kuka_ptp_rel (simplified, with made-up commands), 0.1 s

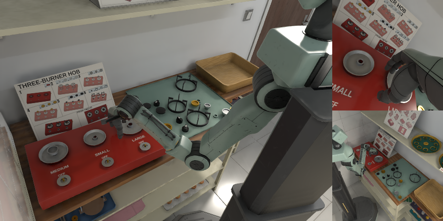R joints -64 17 112 -28 -102 38, 388 452 123, 0 1 -100, 97 23 0, 66, tips 19 13 148, 31 98 150, 8 99 150, -13 49 80. Torso joints 679. Base. Camera -385 467 909, 72 -23 -65, -22 -97 9

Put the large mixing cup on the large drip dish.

PTP_REL {A1 1.77, A2 -2.03, A3 2.78, A4 0.10, A5 -0.32, A6 -0.97}
GRIP(66.0)
